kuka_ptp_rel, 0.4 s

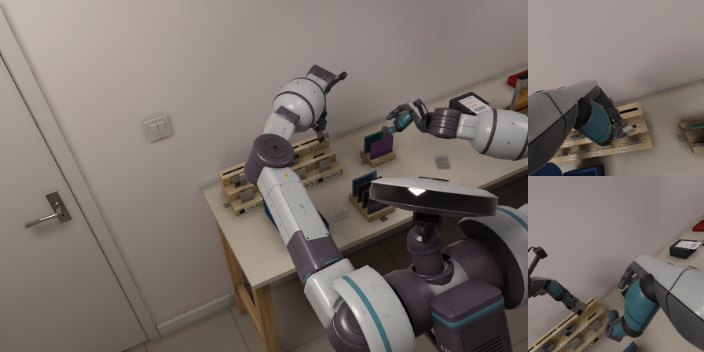R joints 103 79 -65 130 46 -60 127, 717 -305 301, 56 59 -58, 70 -72 -6, 33, tips 24 21 137, 24 95 138, 8 54 93. L joints 135 3 -108 57 93 -71 71, 914 -151 238, -19 -16 -97, -95 -23 22, 3, tips 21 -44 153, 30 -67 155, 6 -68 155. Torso joints 419. Base. Camera -408 534 1361, 70 -23 -67, -41 -91 -11

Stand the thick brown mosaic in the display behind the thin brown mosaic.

R: PTP_REL {A1 -0.09, A2 0.42, A3 0.09, A4 0.30, A5 0.10, A6 0.14, A7 0.02}
R: GRIP(32.7)
L: PTP_REL {A1 0.20, A2 -2.51, A3 -5.26, A4 2.96, A5 -7.57, A6 4.29, A7 -3.24}
L: GRIP(0.0)
L: SET_thumb({thumb_x 1.8, thumb_y 0.7, thumb_z 0.0})
